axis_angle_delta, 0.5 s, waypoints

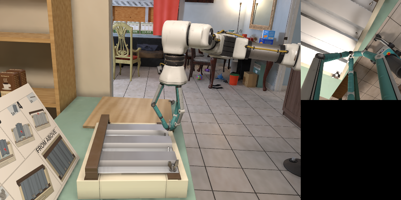R 597 102 141, 0 0 -100, -98 -19 0, 8, tips 0 -11 199, 9 5 199, -8 5 198. Base. Camera 517 855 483, 18 -93 -32, -98 -21 4

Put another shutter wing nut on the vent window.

position: -0.8 4.0 0.0; rotation: 0.03 -0.03 1.00 10.6; gripper: 0.0; thumb: 0.0 1.1 -0.4; index: -1.2 -1.1 -0.6; middle: 0.8 -0.6 -0.3
base: 0.0 0.0 0.0
